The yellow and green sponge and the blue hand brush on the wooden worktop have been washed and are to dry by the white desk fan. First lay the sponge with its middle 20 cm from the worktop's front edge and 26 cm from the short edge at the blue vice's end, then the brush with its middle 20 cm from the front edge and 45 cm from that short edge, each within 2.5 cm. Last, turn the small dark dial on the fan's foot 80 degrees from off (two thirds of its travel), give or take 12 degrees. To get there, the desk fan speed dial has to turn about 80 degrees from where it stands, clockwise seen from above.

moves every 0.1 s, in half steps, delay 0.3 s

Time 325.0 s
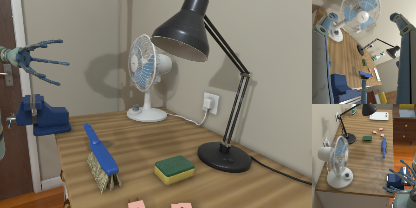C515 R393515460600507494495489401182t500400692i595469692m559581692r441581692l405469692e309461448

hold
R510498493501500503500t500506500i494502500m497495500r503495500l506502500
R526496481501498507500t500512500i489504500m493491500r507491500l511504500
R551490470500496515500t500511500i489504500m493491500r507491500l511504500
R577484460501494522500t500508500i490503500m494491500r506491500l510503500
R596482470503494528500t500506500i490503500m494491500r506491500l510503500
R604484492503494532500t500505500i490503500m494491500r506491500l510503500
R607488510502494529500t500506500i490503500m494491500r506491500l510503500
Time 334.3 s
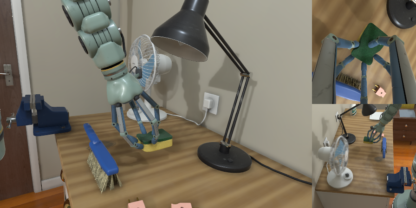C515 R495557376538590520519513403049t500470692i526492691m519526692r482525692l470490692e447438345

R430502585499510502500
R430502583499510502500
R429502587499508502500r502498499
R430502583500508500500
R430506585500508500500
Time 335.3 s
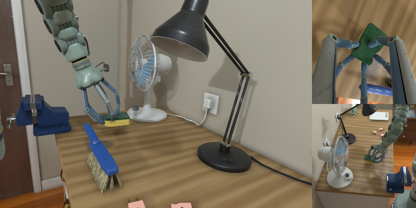C515 R460559419540591513503513401050t500470692i526492691m519526692r481526692l470490692e437451369

R500532504500500500500i501500500l503501499
R499514497t500500499i503499500m499499499r501499499l501500499
Rt500495499i507498500m502502499r498502499l497499499
Rt500493499i509497500m503504499r497505499l494498499
Rt500494500r497504500l495498500
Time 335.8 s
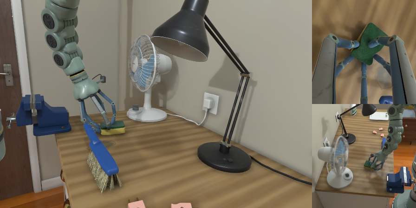C515 R456570424540591513502513401050t500470692i526491691m519526692r481526692l470490692e439454390

Rm501502500r498503500
Rt500496500i503499500m502503500r498503500l497499500
Rt500493500i508497501m506508500r496506500l493498500
Rt500492500i509497501m506508500r496506500l492498500
Rt500495500m503504500
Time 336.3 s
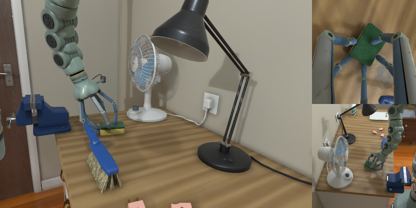C515 R456570424540591513502513401066t500461692i536488691m523532692r477532692l463488691e439455390

Ri503499500
hold
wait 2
R500480500
R501456498t500502500i498501500m499498500r501499500l502501500
R509432484496498505500t500505499i493502499m496494499r504495499l506502499
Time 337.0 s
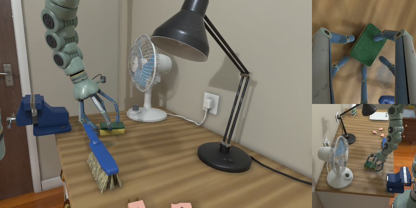C515 R456570424540591513502513401082t500453692i545485692m528539692r473538691l455485691e439455390

R518420469491494509500t500502500i498501500m499498500r501499500l502501500
R515432456488492512500
R507452449487492514500i502499500e488418508
R506464448486492516500t500499500e486430516
R505472450487492514500l499500500
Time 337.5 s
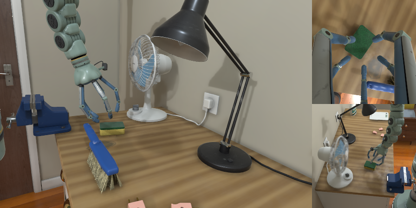C515 R458554417535593509505508400076t500456691i542486692m526536691r474536691l458486691e437432391

R503478453488492512500
R501482454488492512500
R502484455488494512500
R504486451487492514500
R507490435484490517500e479510543
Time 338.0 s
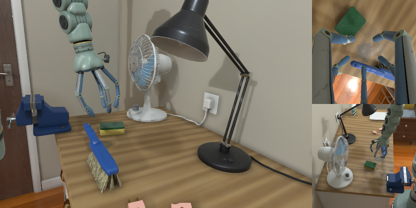C515 R458547405525597502512499401078t500455691i543486691m526536692r474536691l457486691e433420395

R504496427483488519500e492520523
R500502441486492516500e503522508
R499504467491496509500e507516503
hold
hold
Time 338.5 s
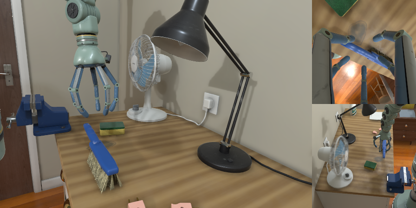C515 R458545388513599490521488403078t500455691i543486691m526536692r474536691l457486691e427419407

hold
R500500500
R500508500
R500528500
R500546500
R502556501
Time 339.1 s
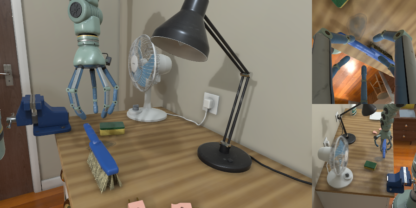C515 R458545385510599488522486404078t500455691i543486691m526536692r474536691l457486691e428422407

R500556500
R500544500
R500526500
R498512499
hold
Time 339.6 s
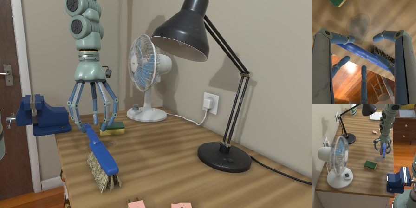C515 R458557385509599488522486404078t500455691i543486691m526536692r474536691l457486691e435430406

hold
Rt500504500i496501500m497496500r503496500l504501500
Rt500510500i490503500m494492500r506492500l509503500
Rt500512500i489504500m493490500r507490500l511504500
R498500499t500512500i488504500m493490500r507490500l511504500
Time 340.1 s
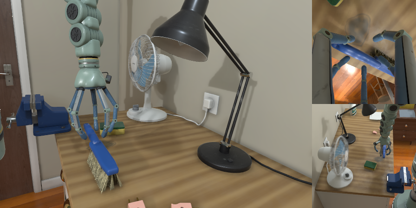C515 R458561385510599488522486404078t500455691i543486691m526536692r474536691l457486691e438432405

Rt500512500i488504500m493490500r507490500l511504500
R500500500t500512500i488504500m493490500r507490500l511504500
Rt500502499i497501499m498497499r502497499l503501499
Rt500509495i487504494m491487493r510486493l516505493
Rt500519491i477508488m483477487r518475486l529509487
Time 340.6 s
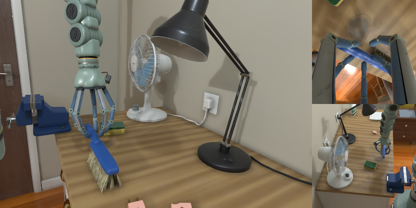C515 R458561385510599488522486404046t500471692i527491692m517523692r483524692l471491691e438432404

Rt500523491i473509488m481473486r521471485l533511486
Rt500521492i484505493
Ri488504495
R498500499
hold
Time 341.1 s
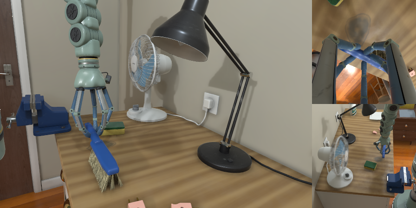C515 R458561385510599488522486404034t500479689i507498684m512517689r484522691l474492690e438432404

R498500499
hold
R498494499
R500486500
R500474500
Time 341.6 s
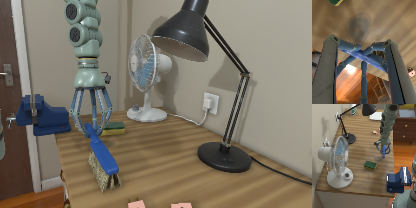C515 R457561385510599488523486404034t500479689i507498684m512517689r484522691l474492690e438432404

R500464500
R501460498
R502466501
R500480500497500501500
R500492500
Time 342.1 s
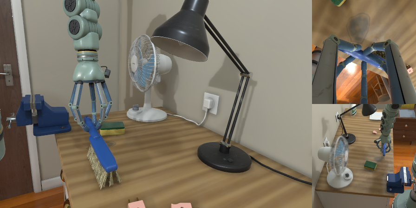C515 R457555385510599489522487403033t500480689i506498684m512516689r484523691l474492690e435428404

hold
hold
R517498510
R540498524497500501500
R560500537
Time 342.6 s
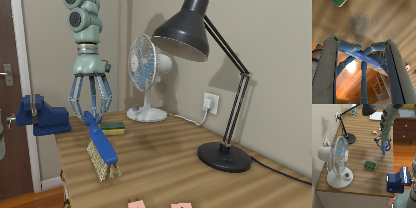C515 R457551385510599488523486404033t500480689i506498684m511516689r484523691l474492690e432425406

R575500548497498503500
R583506550497498503500
R583516550498500504500e587520466
R566526538e585514470
R538542517
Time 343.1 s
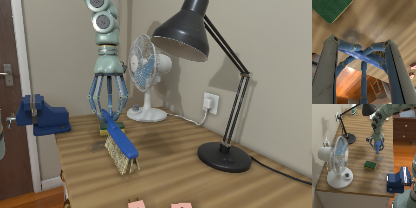C515 R471551394507599485523484404032t500480688i506498684m511515689r483523691l474492690e431432411

R514536502
R502528501t500516494
R501518503t500512495i494502497m488484491r518475488l527509489
Rt500499500i510497503m499498498r508489495l511504496
Rt500487502i525492506m508511502r498503499l496499500
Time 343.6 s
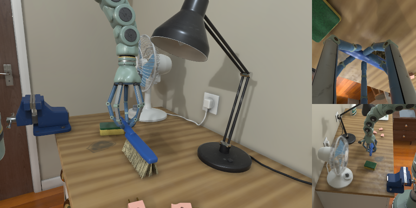C515 R481560400505599485523484404032t500480688i506498684m511515688r483523691l474492690e446441405

Rt500484503i528491507m511515503r496506500l492497501
Rt500484503i519494504m512516504r495507501l491497501
hold
R500500500t500499500m501501500r499501500l498499500
Rt500500499i502499500m500500499r499501500l499500500
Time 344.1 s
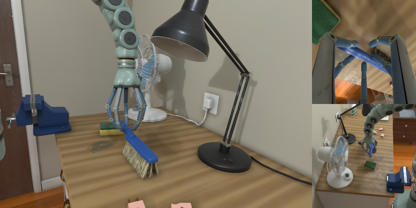C515 R482561400506599485523484404054t500466691i531490691m519526691r480527691l468490691e446441405

R502500501t500494500i507498500m503504500r496505500l494498500
R504500502t500492500i508497500m504506500r495507500l493498500
R504500502t500494500l494498500
hold
hold
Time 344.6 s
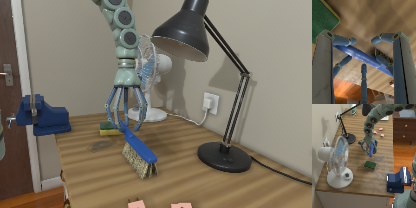C515 R482561400506599485523484404070t500458691i538488691m524533691r476533692l461487691e446441405

hold
R500482500
R500464500
R500472500
Re493500495
hold
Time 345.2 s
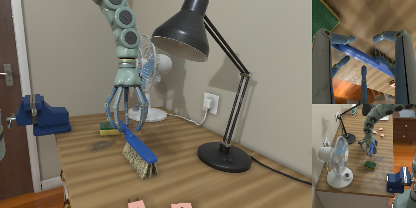C515 R482559400506599485523484404078t500455691i543486691m526536691r473537691l457486691e446440405

R500498500t500501500i499500500m499499500r501499500l501500500e493506490
R497484507506506496500t500506500i494502500m496495500r504495500l506502500e481488503
R494466513513514490500t500512500i489504500m493490500r507490500l511504500e466468518
R490466522517522486500t500512500i489504500m493490500r507490500l511504500e453466527
R489482526519524482500t500512500i489504500m493490500r507490500l511504500e459476534
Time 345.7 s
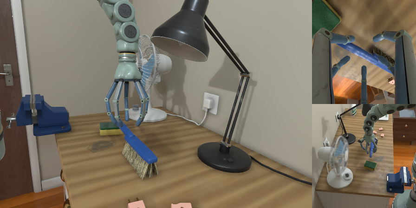C515 R482555400506599485523484404078t500455691i543486691m526536691r473537691l457486691e443439404

R492494527519526482500t500512500i489503500m493490500r507490500l511504500
R492496529519526482500t500503500i498501500m499499500r501499500l502501500
R490496528517524481500t500508498i489504497m493490497r507490497l512504497
R487498525515522485500t500503500i498501500m498497500r502497500l503501500e486486511
R484502521512520488500i497501501l503501501e477498516
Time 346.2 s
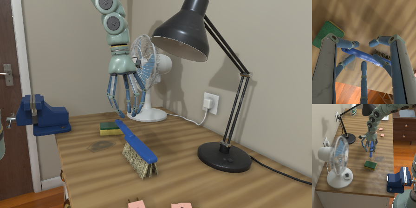C515 R481550406517598499504499400042t500473691i526491691m516522691r484522692l474491691e435431410

R486502518512518488500t500502500i497501500m498497500r502497500l503501500e459512528
R487502518512518488500t500513495i482506493m489485493r511485493l518506493
R492502518514520489500t500500501i500500501m501501500r500501500l499500500
R492502527518524488500t500496502l494498502
R492502534523526488500i510497504
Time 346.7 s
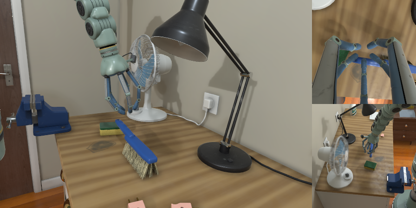C515 R479549414533594510484516403026t500480691i519494690m511515691r489515691l482494691e426431416

R492502534526526492500
R495504535527526494500
R497504536527526499500
R496504538527524503500
R499504537529522508500
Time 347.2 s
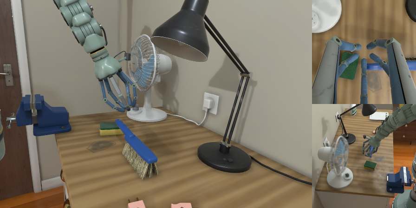C515 R478548421545588518468534412030t500479691i520493692m513517691r488517691l480494691e413440424

R501506538530520511500
R501506538530518516500
R502508536529514517500
R505510533529512519500
R503510532529510524500
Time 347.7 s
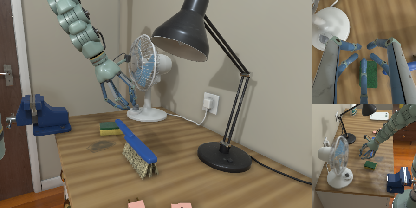C515 R478550432547583529448553433030t500479692i520493691m513517691r487517691l480494691e414442425

R505508533531506525500
R507508529529506524500
R508510527528504526500
R507510529528504526500
R508510526530504526500
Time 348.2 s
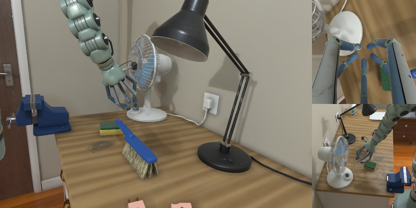C515 R478552443536581547431557455030t500479692i520493691m513517691r487517691l480494691e431440415

R506510527530504526500
R505510528528504526500
R505510528528504526500
R505512528528504526500
R506514527529504524500e549564449
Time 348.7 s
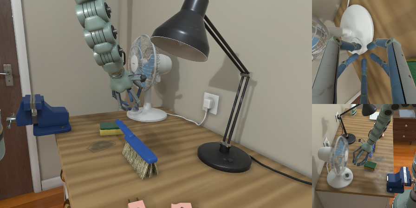C515 R479554452520573565417548472030t500479692i520493691m513517691r487517691l480494691e449446400

R503512528527504523500
R501512527525504522500
R502510516518502514500
R500504509510502507500
R499502506505502502500
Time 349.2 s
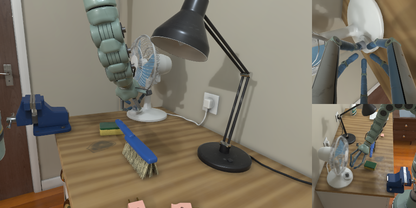C515 R480556460508559581407533485030t500479692i520493691m513517691r487517691l480493691e461460388

hold
hold
hold
hold
R502506516
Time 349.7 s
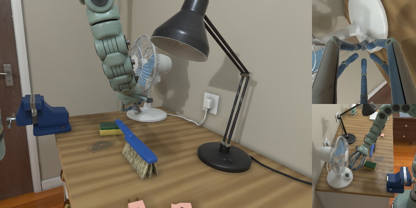C515 R480557463505552585404527489030t500479692i520493691m513517691r487517691l480493691e463467385

R501514533
R500518539
R500516535500500500500
R499514528
R501514522t500503500i497501500m499499500r501498500l502501500
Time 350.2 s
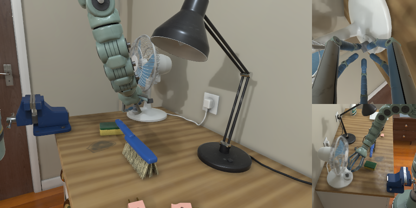C515 R480559468505551586404527489030t500479692i520493691m513517691r487517691l480493691e463469388

R501510512t500509500i492503500m496494500r504494500l507502500
Rt500511500i489504500m494491500r507491500l511503500
R499502502t500505500i500500499m499498500r500501500l509503500
R500506504t500504500i501500499m501502500l504501500
Rt500502499i492503497m496495498r505493497l502501499
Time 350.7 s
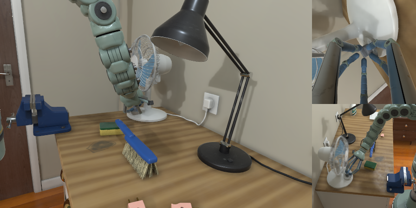C515 R481562473505551586404527489021t500487692i518494693m511515692r488516693l486495691e462473393

R500506504t500507497i486505496m493490496r509487496l507502496
R500506504t500506497i485505496m492489496l508503496
hold
R501504507
hold
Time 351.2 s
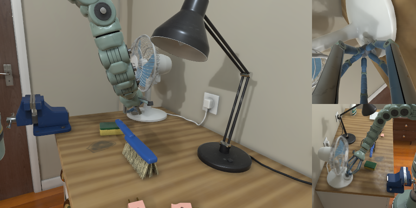C515 R480563473505552586404527489012t500495689i515495691m508511690r490514692l489496691e462474393

R500504509502504501500
R498504510502510501500
R495502511500518500500
R493502512500524500500
R494504513500528500500r507490496
R494504513500528500500
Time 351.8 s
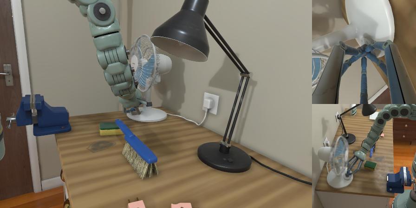C515 R480563473508551586404526493010t500496689i513496691m507510690r490514692l488496691e461474393

R496504514500526500500
R496504514502526501500
R498504514502528501500
R497504516500528500500e461502557
R498504514500528500500
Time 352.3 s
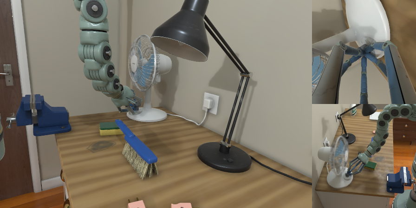C515 R479563473531551580406527519007t500496688i511496690m505508689r491513692l489496691e452471403

R500504515502526501500
R500504515502526501500
R502504516500528500500
R502504516500528500500
R502504516500528500500
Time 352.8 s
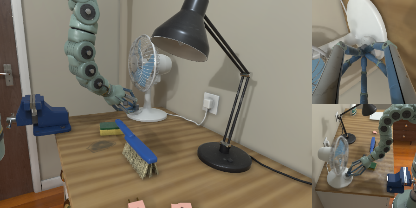C515 R478563473548551571413527540007t500496688i511496690m505507689r491513692l489496690e444471413

R504504515500528500500
R504504515502528501500
R504504515502528501500
R504504515500528500500
R507504514500528500500
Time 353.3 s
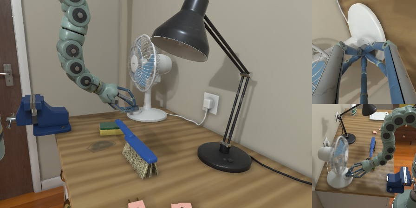C515 R477563474565552556426527561007t500496688i511496690m505507688r491513692l489496690e431471427

R507504514500528500500
R508504512501528498500
R508504512503528499500
R510504513503528499500
R510504511500528500500
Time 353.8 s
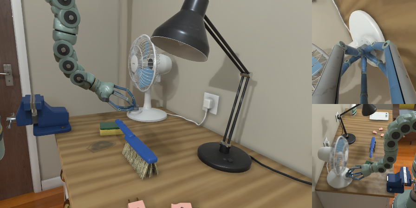C515 R477563475578552536446527579006t500496688i511496690m505507688r491513692l488496690e413471443

R510502511500530500500
R511502509501528498500
R511504509501526498500
R512504507503524499500
R511504505503518499500
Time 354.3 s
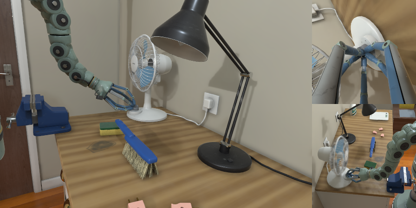C515 R476563476584552516466527590006t500496688i511496690m505507688r491513692l489496690e401472453

R512504503501510498500
R510504502500504500500
R511504500
hold
hold
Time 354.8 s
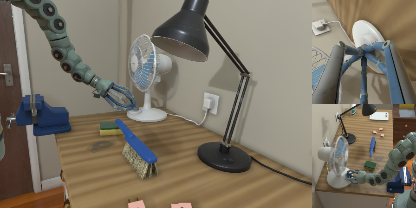C515 R476563477586551501483527595006t500496688i511496690m505507688r491513692l489496690e392476461

hold
hold
hold
hold
hold
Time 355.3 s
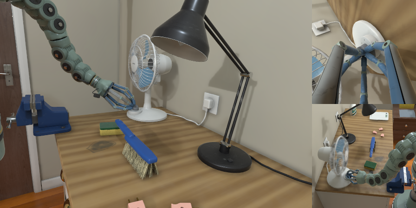C515 R476563477586552501483527595006t500496688i511496690m505507688r491513692l489496690e393476460

hold
hold
hold
hold
hold
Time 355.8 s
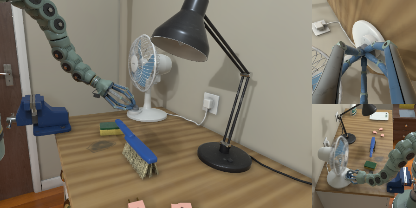C515 R476563477586552501483527595006t500496688i511496690m505507688r491513692l489496690e393476460

hold
hold
hold
hold
hold
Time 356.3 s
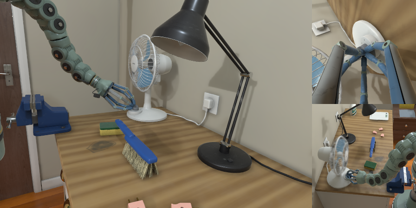C515 R476563477586552501483527595006t500496688i511496690m505507688r491513692l489496690e393476460

hold
hold
hold
hold
hold
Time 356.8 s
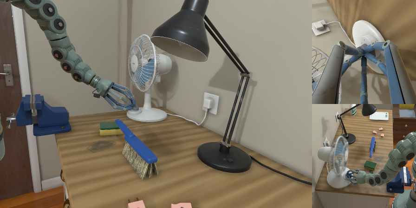C515 R476563477586552501483527595006t500496688i511496690m505507688r491513692l489496690e393476460

hold
hold
hold
R506500501
R502496501t500496501i495502498m500501500r504494497l505502498
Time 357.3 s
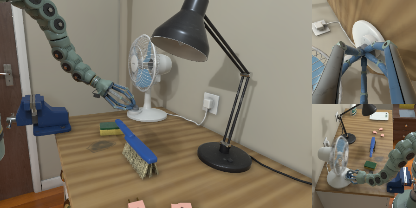C515 R476563477586552501483527595006t500496688i511496690m505507688r491513692l489496690e393476460

R502494501t500488502i503499500m505507502r500500499l496499500
R503494499t500482503i510497501m509512503r496506500l489496501
Rt500484503i511496502r494508501l488496502
R501496498t500492501r494508501
R500496500r498503500
